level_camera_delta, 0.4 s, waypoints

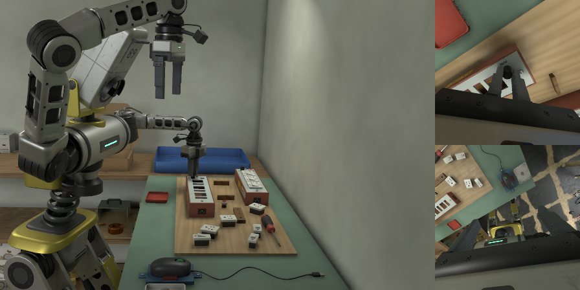R -115 99 1026, 0 100 0, -22 0 -98, 110. L -81 500 1698, 0 100 0, 61 0 79, 17. Base. Camera 1390, 1 22 98, 100 -5 0

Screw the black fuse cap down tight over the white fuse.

R500500500 L501500500499610500496
